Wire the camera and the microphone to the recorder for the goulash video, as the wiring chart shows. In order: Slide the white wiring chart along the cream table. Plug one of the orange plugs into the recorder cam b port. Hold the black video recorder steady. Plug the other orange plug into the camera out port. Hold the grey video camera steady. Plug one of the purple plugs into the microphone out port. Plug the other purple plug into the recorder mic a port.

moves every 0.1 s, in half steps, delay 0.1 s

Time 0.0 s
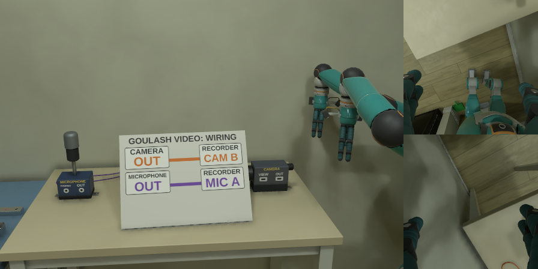C518 R620629659500600500467500406126t500425646i512574647m488574647e656592597 L619619571501600500534500594126t500575645i512426647m488426647e620579498

hold
R500496500 L500496500
R500486500e492508502 L502486499e489506505
R502472499e488508503 L502474499e483504507
R500462500e491496505 L500464500501500502500e486494508
R500452500501500502500e492486509 L500452500e489486512
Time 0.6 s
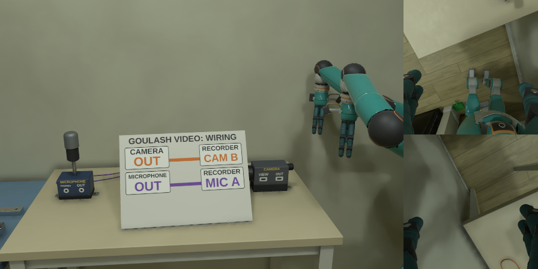C518 R621625659500600500467500406126t500425646i512574647m488574647e655592598 L619615571500600501534499594126t500575645i512426647m488426647e618580499

R502446499e493480510 L502446499e491478513
R502448499e496476509 L500448500e496472509
R500458500e498474509 L500458500e500470506
R500462500e498474509 L500462500e499472504
R500458500e500470506 L502458499e501468504
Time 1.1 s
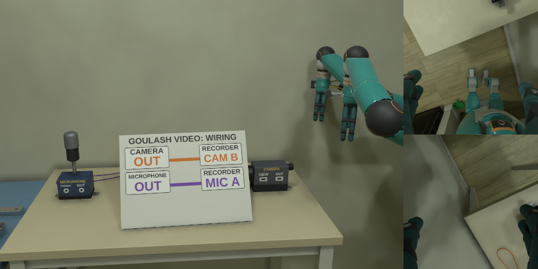C518 R621611659499600500467500406126t500425646i512574647m488574647e654587600 L619602571500600501534500594126t500575645i512426647m488426647e617573501

R500454500e504462505 L502456499501500502500e503464503
R500456500501500502500e507458504 L500456500e505462503
R502456499e507458504 L500456500e507462502
R502460499e507462504 L502460499e507466502
R500464500e507464504 L502464499e507468502
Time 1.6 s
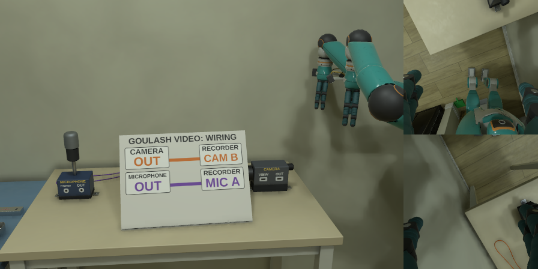C518 R621599659498600501467500406126t500425646i512574647m488574647e655577601 L620589571499600501534499594126t500575645i512426647m488426647e618564502

R500468500e509466504 L500468500e506470500
R500460500e512458507 L500460500e511464501
R500456500e515454508 L500456500e515458500
R500464500e515458510 L500462500e516462499
R499476502e517464510 L498476501e516468499
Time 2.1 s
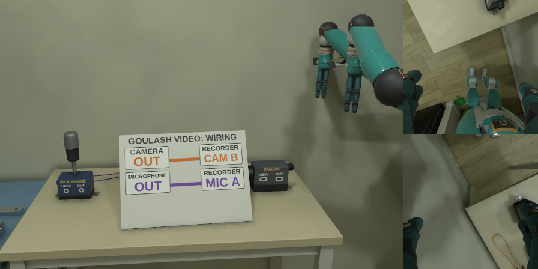C518 R621588659498600501467500406126t500425646i512574647m488574647e658566603 L620579571499600501534499594126t500575645i512426647m488426647e620554503

R497492503499500498500e515476510 L494490502499500498500e513482500
R496506501499500496500 L494502502499500496500e502502506
R496510501 L496506501
R498504501
L502490499
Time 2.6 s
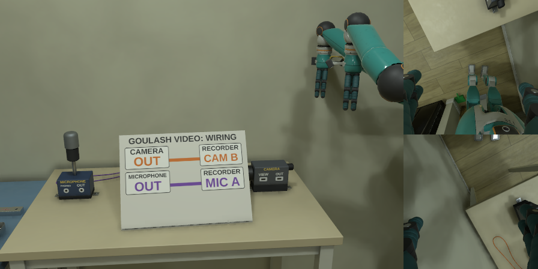C518 R620588659501600500467500406126t500425646i512574647m488574647e660562605 L619578571502600500534499594126t500575645i512426647m488426647e622551503

hold
L499498498t500497500i500503500m500503500
L492504486t500488500i500512500m500512500e505496482
L482508468t500488500i500512500m500512500e512488463
L472510448501502502500t500490500i500511500m500511500e521484442
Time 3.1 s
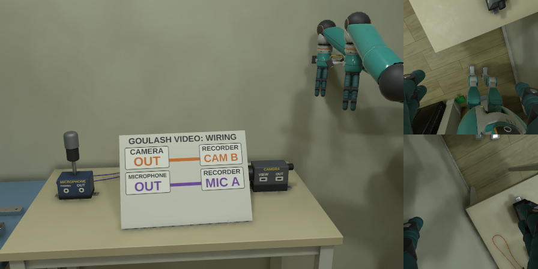C518 R620587659500600500467500406126t500425646i512574647m488574647e660561605 L617578569501600500534500594116t500567646i512434647m488434647e623551502

L464514433t500493500i500511500m500511500e527484429
L459518424498502501500t500494500i500511500m500511500e533482428
L457520423498502501500t500494500i500511500m500511500e534486432
L462516434t500494500i500511500m500511500
L470512448500502500500t500493500i500511500m500511500
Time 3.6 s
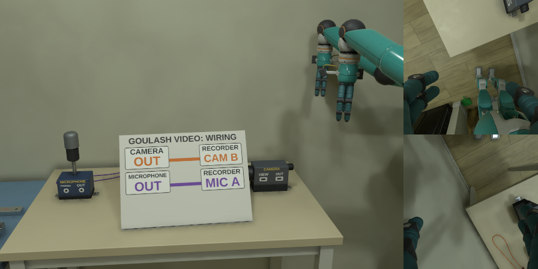C518 R620587659500600500467500406126t500425646i512574647m488574647e660561605 L607583551500600500536500593088t500556646i512450647m488450647e630547484

L483504470t500492500i500511500m500511500
L495502489t500491500i500512500m500512500
Lt500491500i500512500m500512500
Lt500491500i500511500m500511500
Lt500491500i500506500m500506500
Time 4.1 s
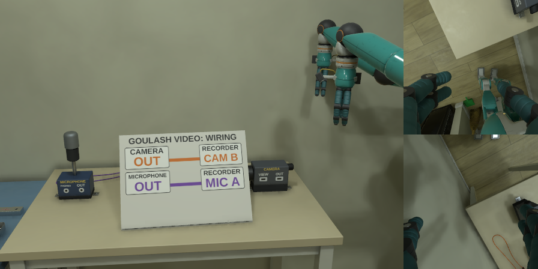C518 R620587659500600500467500406126t500425646i512574647m488574647e660561605 L604584545500600500537500593059t500544646i512468647m488468647e632548479

Lt500489500i500504500m500504500
L504500505502500499500t500488500
L509502510507498496500t500495499i500506499m500506499
L513506515510498493500t500497499i500501499m500501499
L518506520514496490500t500498500e504500493
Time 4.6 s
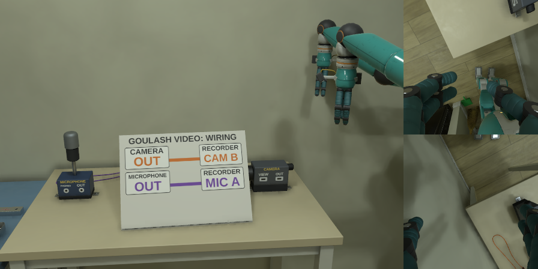C518 R620587659500600500467500406126t500425646i512574647m488574647e660561605 L605585547502600503536496593039t500530646i512475647m488475647e632549479

L524506526517496487500i500498500m500498500e506498492
L528506531520494484500t500498500e507498490
L532504537525492480500e507502488
L537502541528488475500e508506483
L540496545529486473500e506506486
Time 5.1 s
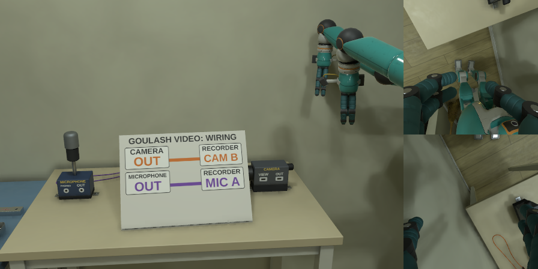C518 R620587659500600500467500406126t500425646i512574647m488574647e661561605 L613586556516596522528474592038t500528646i512474646m488473646e633549477

L539486549533482470500e508506483
L540478551535478465500e509508481
L538470551536474460500e511506480
L532458553538470458500e513504480
L522454554538466451500e512508478
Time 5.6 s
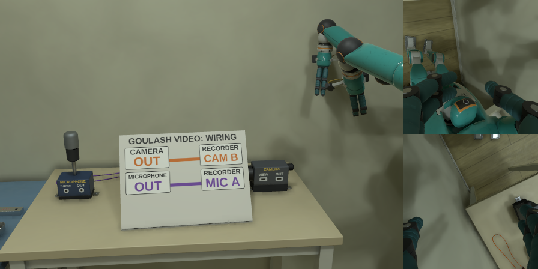C518 R620586659500600500467500406126t500425646i512574647m488574647e661561605 L624580570536575555496442581037t500528645i512473646m488473646e635550472

L508446550537460448500e512510478
L494438543536456444500e515508475
L478434538534452438500e515510475
L458436529533448434500e515508475
L438444516532444430500e517506474
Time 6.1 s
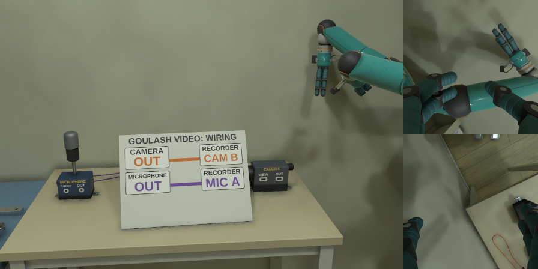C518 R620587659500600500467500406126t500425646i512574647m488574647e660561605 L623563583534531589435440546038t500528645i512473646m488473646e639552467

L418456505529442427500e517506474
L407470494523440422500e517508480
L401488489520440419500e512508484
L400506486519442415500e507504490
L405526480515444414500e503502495
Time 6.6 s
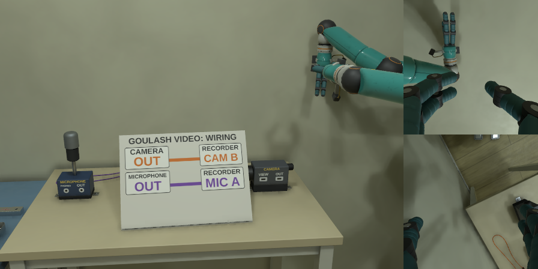C518 R620587659500600500467500406126t500425646i512574647m488574647e661561605 L598554583490500599401499490038t500528645i512473646m488473646e643554461

L413552473510446412500e501502498
L423576466507446408500e500504500
L440594459503446410500e503502497
L463616452496448407500e501504498
L486616446494448410500e504498499
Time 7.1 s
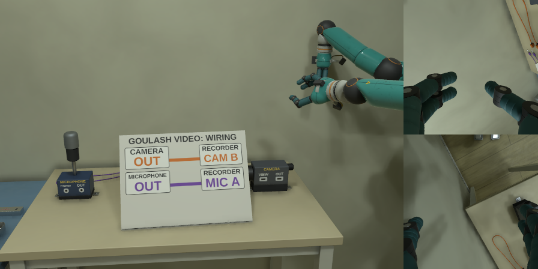C518 R620587659500600500467500406126t500425646i512574647m488574647e660561605 L576574574449522583449570450038t500528645i512473646m488473646e643555461

L502616441491450413500
L500588437490448422500
L492554436490444432500
L488524437491444442500
Re500498500 L494508437491446448500e496478514
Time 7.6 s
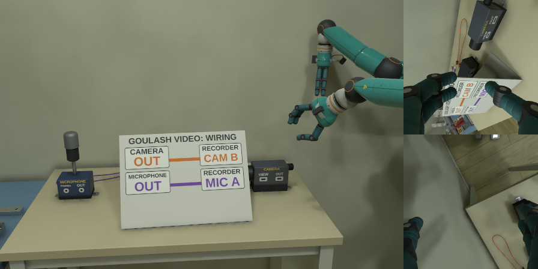C518 R620587659500600500467500406126t500425646i512574647m488574647e661561605 L575598556448567552535573441038t500528645i512473646m488473646e644553461

L503502441490448453500e496476516
L513500444490452457500e496480516
L518500449488458460500e494482516
L522496454487462462500e491484519
L528488461488466466500e493482519
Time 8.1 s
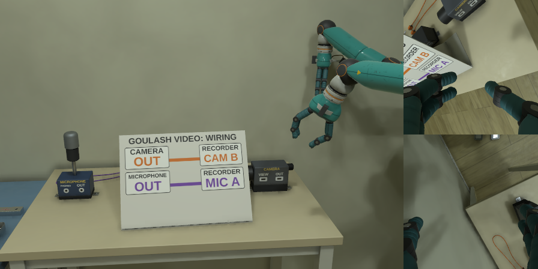C518 R620587659500600500467500406126t500425646i512574647m488574647e660561605 L578599540464590525582543463038t500528645i512473646m488473646e643549464

L531488464487470468500e494484516
L530484468487472470500e496486514
L529482473490476474500e499486511
L529482477491478478500
L527482479490482480500
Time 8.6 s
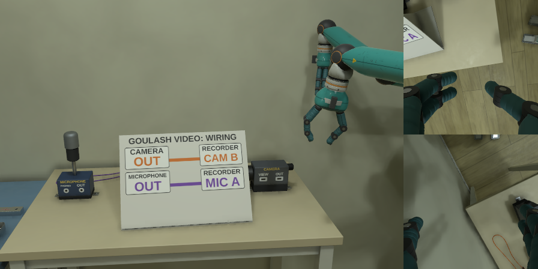C518 R620587659500600500467500406126t500425646i512574647m488574647e661561605 L587595531486599508597515484038t500528645i512473646m488473646e642544468

L525482484491486484500
L519484488494488485500
L514488492495490489500
L510492493498494492500
L507496496499498496500
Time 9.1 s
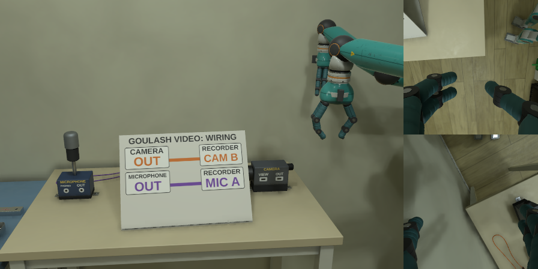C518 R620587659500600500467500406126t500425646i512574647m488574647e661561605 L593591527499600501600501495038t500528645i512473646m488473646e641542470

hold
L500498500
hold
L500500500
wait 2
B500502499
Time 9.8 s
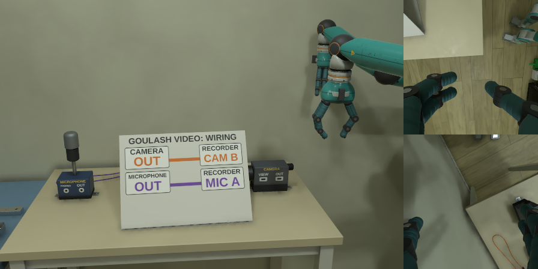C518 R620587659500600500467500406126t500425646i512574647m488574647e661561605 L593591527500600500600500496038t500528645i512473646m488473646e641542470

B500504497
B500505495
B499506494
B499508494
B500510493
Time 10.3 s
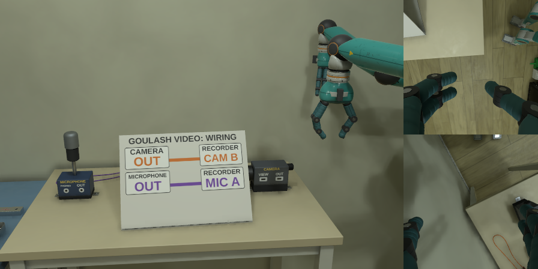C518 R621587659500600500466500406126t500425646i512574647m488574647e661561604 L592591527500600500600500494038t500528645i512473646m488473646e640542469

B500511491
B499513489
B499514488
B499515488
B499517487
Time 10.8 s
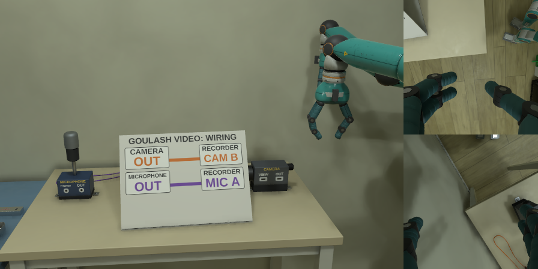C518 R622587656500600500462500407126t500425646i512574647m488574647e660561600 L589591525500600500600500491038t500528645i512473646m488473646e634542466

B499519485
B500520483
B500521483
B499522482
B499523481
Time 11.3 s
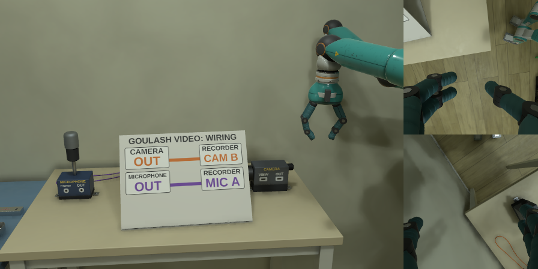C518 R624587652500600500457500410126t500425646i512574647m488574647e659561594 L583591524500600500599500485038t500528645i512473646m488473646e625542462

B499525479
B499526478
B499527478
B499529477
B499530476
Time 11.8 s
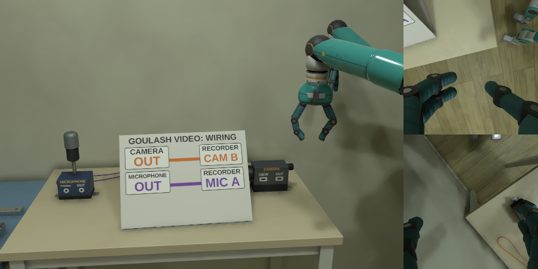C518 R627587647500600500450500413126t500425646i512574647m488574647e657561587 L576591522500600500597500477038t500528645i512473646m488473646e613542457

B499531475
B499532474
B499532473
B499533473
B499534472
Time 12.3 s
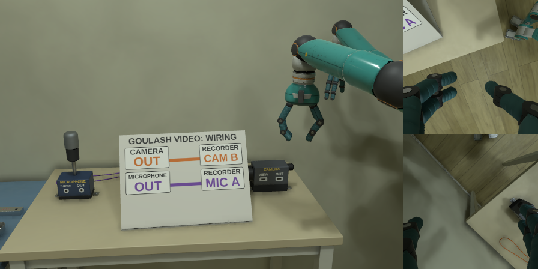C518 R630587641500600500442500419126t500425646i512574647m488574647e653561577 L567591521500600500595500468038t500528645i512473646m488473646e597542453

B498536471
B498536470
B499537470
B499537470
B499538469
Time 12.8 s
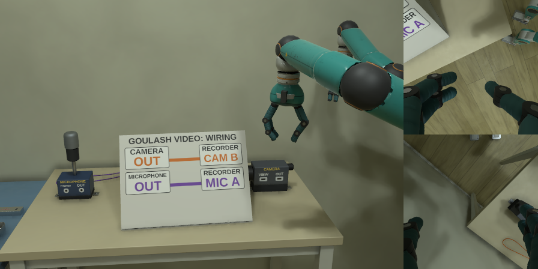C518 R632587632500600500433500425126t500425646i512574647m488574647e648561567 L557590521500600500591500458038t500528645i512473646m488473646e579542450

B499539468
B499539468
B499540468
B499540467
B499540467
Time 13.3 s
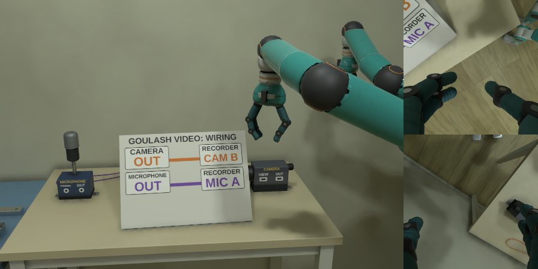C518 R634587624500600500425500434126t500425646i512574647m488574647e642561557 L545591522500600500585500447038t500528645i512473646m488473646e559542448

B499541467
B499541467
B499541466
B499541466
B499541466
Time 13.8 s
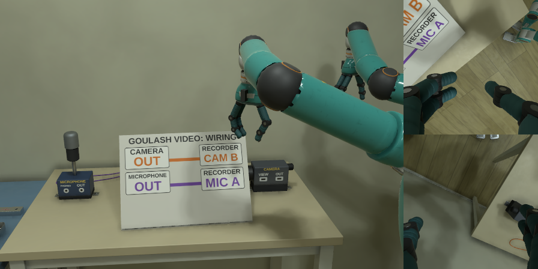C518 R634587614500600500417500444126t500425646i512574647m488574647e633561547 L533591524500600500577500437038t500528645i512473646m488473646e537542450

B499541466
B498541467
B498541467
B499541467
B499541466
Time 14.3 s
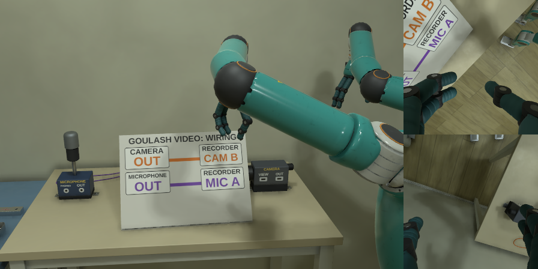C518 R633587605500600500411500455126t500425646i512574647m488574647e624561538 L522591529500600500569500427038t500528645i512473646m488473646e516542454

B499541467
B499540467
B499540468
B499539468
B499538468
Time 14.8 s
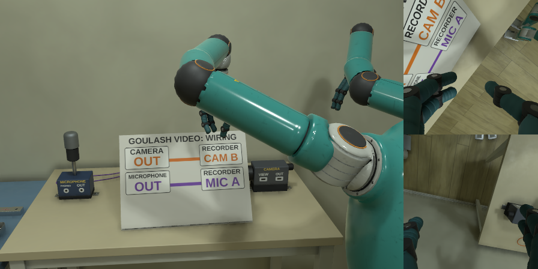C518 R631587596500600500406500467126t500425646i512574647m488574647e614561531 L511591534500600500559500419038t500528645i512473646m488473646e496542461

B499538469
B499538470
B499537470
B499536470
B499535471
